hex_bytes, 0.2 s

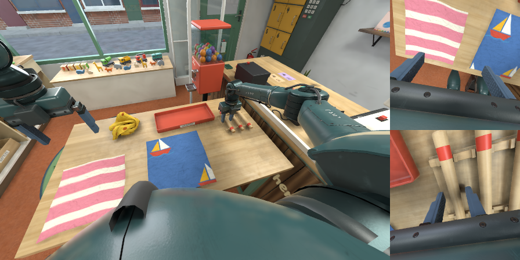R 187 530 560, 0 100 1, 96 0 29, 39. L -343 273 232, 0 100 0, 94 0 34, 110. Base. Head -20 48. Camera 1360, 0 74 67, 100 0 0

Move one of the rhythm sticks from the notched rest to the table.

8007FF8007F47FE80EA54800800800800800800000800800800800800
